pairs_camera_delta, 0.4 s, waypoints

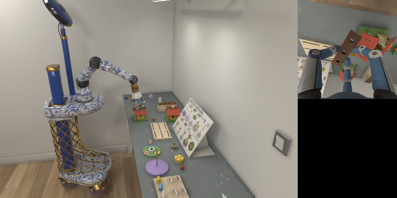R -85 76 1871, 16 93 34, 20 -37 91, 36, tips 0 -30 147, 20 12 146, -21 12 146. Base. Camera 953, -1 -92 -39

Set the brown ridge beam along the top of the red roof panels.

position x=+1 y=+0 z=+0 grip=-15 thumb thumb_x=+0 thumb_y=+6 thumb_z=-2 index index_x=-2 index_y=-3 index_z=-1 middle middle_x=+1 middle_y=-3 middle_z=-1 | base forward=-21 left=+43 turn_left=+0.0
